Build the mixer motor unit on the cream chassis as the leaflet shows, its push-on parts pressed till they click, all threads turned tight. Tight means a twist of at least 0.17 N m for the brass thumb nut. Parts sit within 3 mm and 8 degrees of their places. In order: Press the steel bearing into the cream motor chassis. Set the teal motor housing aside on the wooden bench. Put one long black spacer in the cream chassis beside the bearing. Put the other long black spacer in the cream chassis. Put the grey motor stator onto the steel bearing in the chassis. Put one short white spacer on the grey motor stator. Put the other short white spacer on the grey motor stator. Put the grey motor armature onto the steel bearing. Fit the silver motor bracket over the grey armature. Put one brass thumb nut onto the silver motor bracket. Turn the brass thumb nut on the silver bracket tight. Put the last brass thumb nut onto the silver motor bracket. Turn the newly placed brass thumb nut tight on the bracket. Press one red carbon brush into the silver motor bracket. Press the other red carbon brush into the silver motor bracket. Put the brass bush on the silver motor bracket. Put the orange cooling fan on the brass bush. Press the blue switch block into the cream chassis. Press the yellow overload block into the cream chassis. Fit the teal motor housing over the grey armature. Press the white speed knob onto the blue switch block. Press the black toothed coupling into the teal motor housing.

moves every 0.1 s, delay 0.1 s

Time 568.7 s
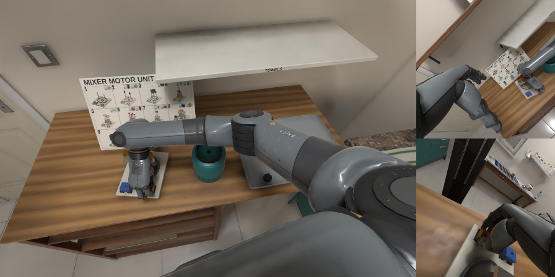C554 R448662314499600500494500400017t516531623i525564624m506564624r486543556e526586317 L396528283499600500500500400096t517513622i529394623m506393625r482393621e376547204 E480554

R500519500
R498501501
R499501501
hold
hold
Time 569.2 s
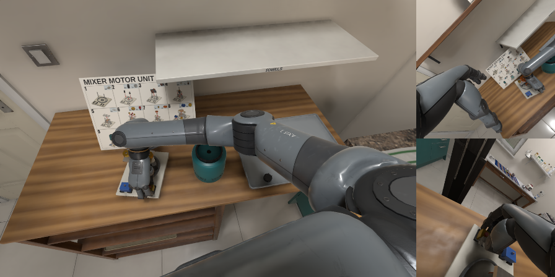C554 R449661313499600500494500400017t516531623i525564624m506564624r486543556e527586317 L396528283500600500500500400096t517513622i529394623m506393625r482393621e376547203 E480554

hold
hold
R499500500
R499499500t505538482i498481493m500481491
Rt501514496i499493498m500493498
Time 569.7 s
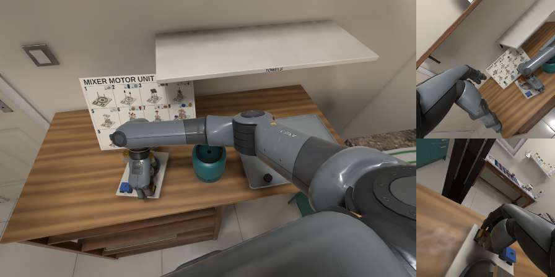C554 R449661313499600500494500400017t516531623i525564624m506564624r486543556e527586317 L396527283500600500500500400096t517513622i529394623m506393625r482393621e376547204 E480554

R500498500t500499500i500501500m500501500
Rt500499500i500501500
Rt500499500i500502500m500502500
Rt500499500i500502500m500502500
R500500500t500497499i500503499m500503499
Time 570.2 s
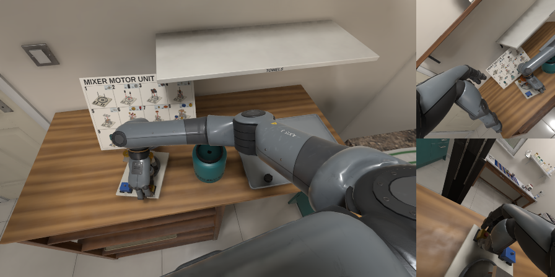C554 R449661313499600500494500400023t516528623i525567625m506567625r486543556e528586317 L396528283500600500500500400096t517513622i529394623m506393625r482393621e376547203 E480554

Rt500497499
Rt500496500i500501500m500501500r500499502
Rt500498501r500498506
Ri500499501r500498507
Rt501501500r500498507
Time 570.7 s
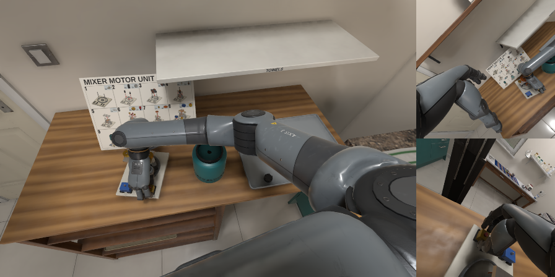C554 R449661313499600500494500400029t516524623i526569624m506569624r487541560e528586317 L396528283500600500500500400096t517513622i529394623m506393625r482393621e376547203 E480554

Rr500499505
R500498500
R500491500r500500502
R501482500
R501469500
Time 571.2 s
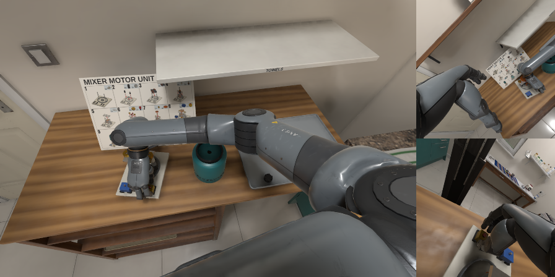C554 R449658313499600500494500400027t517525623i525568625m506569624r487540566e528585318 L396528283500600499500499400096t517513622i529394623m506393625r482393621e376547203 E480554

R500459500t500496500i500504500m500503500
R502453499500501500500t500491500i501509500m500509500e511481513
R505451499500503500500t500486500i501514500m500514500e515479514
R513459502500509500500t500483500i502517500m500517500e526486512
R522470506499514499500t500482500i502518500m500518500e536493509
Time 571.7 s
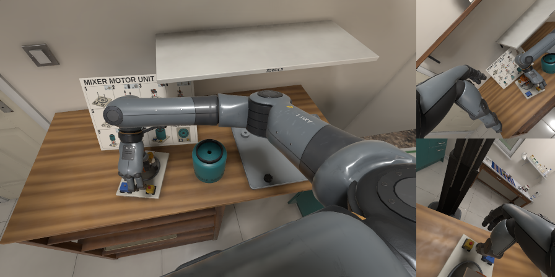C554 R450636313499600501490501400048t517515623i526579625m506579625r487540566e535577324 L396528283500600500500500400096t517513622i529394623m506393625r482393621e377547203 E480554

R528482510499517500500t500481500i502518500m500518500e541496506
R529490513499518500500t500482499i501514500m500518500
R530493515499518500500t500486498i501509499m500513500
R531494515499518500500i501507499m500508500
R532493517500518499500
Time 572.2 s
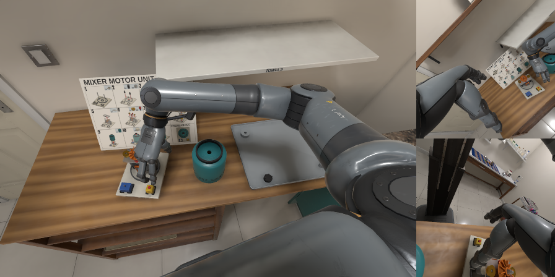C554 R465628320499600500459500409096t517489622i529602625m506605625r487540566e556575326 L396528283500600500500500400096t517513622i529394623m506393625r482393621e376547203 E480554

R534492518500518499500t500499500
R535492519500518500500
R535492519500518500500
R534492520500517500500e537484488
R533492520499517500500
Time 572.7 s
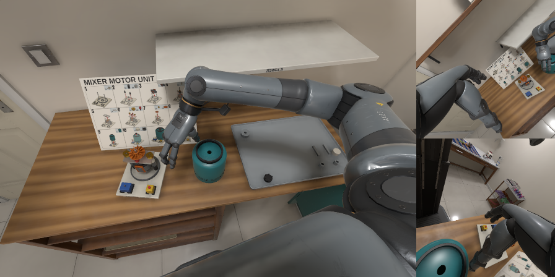C554 R483623330499600500431500428096t517487622i529606623m506607625r487540566e579571322 L396528283500600500500500400096t517513622i529394623m506393625r482393621e376547203 E480554

R532493520499518500500
R531496521500518499500
R530503519500516499500
R526510516500514500500
R517515511500510500500
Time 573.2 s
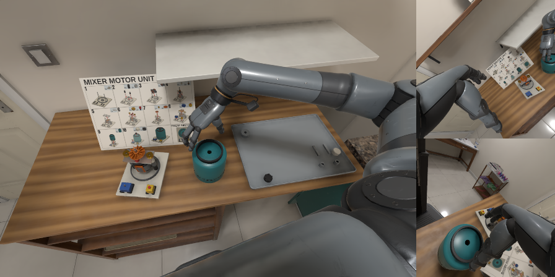C554 R500622341500600500412500453096t517487622i529606623m506607625r487540566e596563314 L396528283500600500500500400096t517513622i529394623m506393625r482393621e376547203 E480554

R508516505
R502511501500501500500
hold
hold
hold
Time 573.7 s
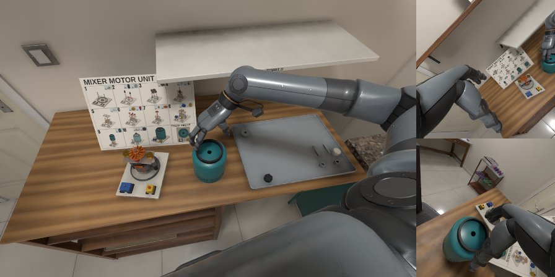C554 R503627343499600500409499459096t517487622i529606623m506607625r487540566e599563311 L396528283500600499500499400096t517513622i529394623m506393625r482393621e377547203 E480554

hold
hold
hold
hold
R497506495
R495512490
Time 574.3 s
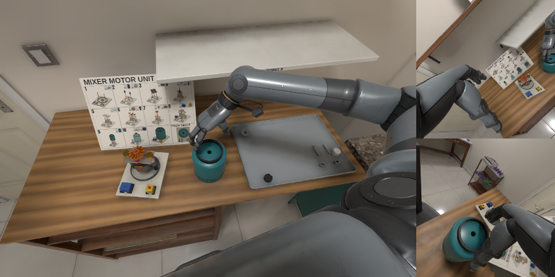C554 R503627343499600500409499459096t517487622i529606623m506607625r487540566e599563311 L396528283500600499500499400096t517513622i529394623m506393625r482393621e376547203 E480554

R496516490
R498516493500500499500
R499514496
R500512499
hold
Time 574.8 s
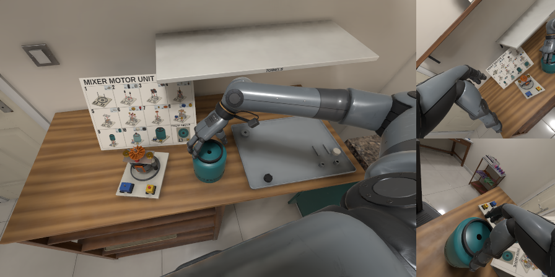C554 R502635339500600500409500459096t517487622i529606623m506607625r487540566e598567311 L396528283500600500500500400096t517513622i529394623m506393625r482393621e376547203 E480554

R500503500
hold
Rt500505502i499490502m500495500
hold
hold
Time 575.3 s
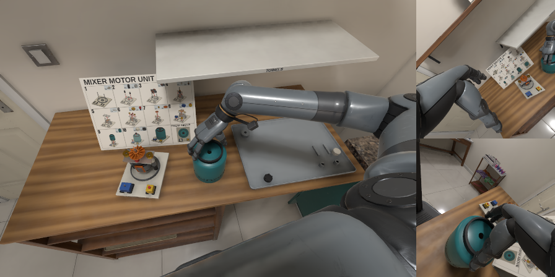C554 R502637339500600500409500459096t517488622i529604624m506606625r487540566e598568310 L396528283500600500500500400096t517513622i529394623m506393625r482393621e376547203 E480554

Rt500502501i500500501m500496500
Rt500501501i500501500m500496500
Rm500496500
Ri500501500m500496500
Rt500502501i500499500m500500499
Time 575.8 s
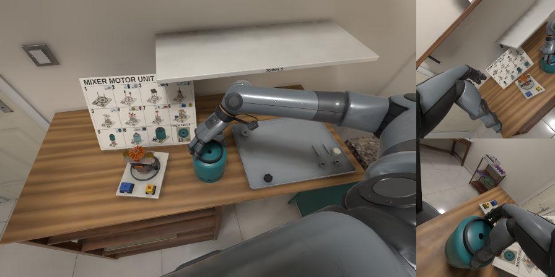C554 R502637339500600500409500459094t517489622i528600625m506600625r487540566e598568310 L396528283500600500500500400096t517513622i529394623m506393625r482393621e376547203 E480554

Rt500511503i500495501m500496500r500500499
Rt500520504i499490501m500492500r500500497
Rt500527504i499488502m500488500
Rm500487500r500500497
R500500500t501525504i499488502r500500497
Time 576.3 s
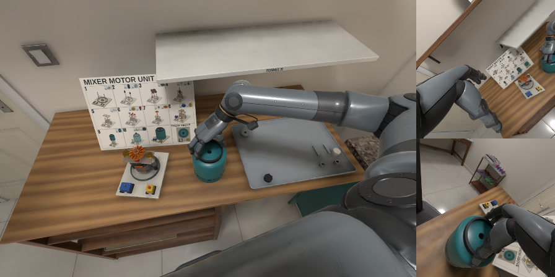C554 R502637339501600500409501459090t516493623i528599625m506599624r487540564e598568311 L396528283500600500500500400096t517513622i529394623m506393625r482393621e376547203 E480554

Ri499487502m500486500r500500497
Ri499487502r500500497
hold
Rr500501497
R500495500
R500487500
